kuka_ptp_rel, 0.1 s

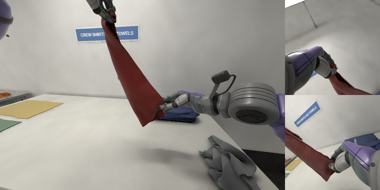R joints 129 56 -80 121 66 -36 103, 546 -12 1036, 5 88 -48, 100 -3 4, 0, tips 16 41 123, 20 57 125, 4 56 124, -12 52 122. L joints 149 52 -57 103 59 -62 41, 577 174 1329, 80 -22 -56, -53 15 -83, 4, tips 17 -39 123, 21 -59 125, 4 -58 125, -12 -54 122. Torso joints 275. Base. Head 9 20. Camera 217 14 1197, 93 14 -35, 15 -99 0

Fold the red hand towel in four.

R: PTP_REL {A1 1.35, A2 -0.34, A3 -0.06, A4 -0.39, A5 0.78, A6 -1.98, A7 -1.24}
R: GRIP(0.0)
L: PTP_REL {A1 -0.19, A2 1.39, A3 -0.21, A4 -0.29, A5 2.03, A6 0.52, A7 -1.72}
L: GRIP(0.0)
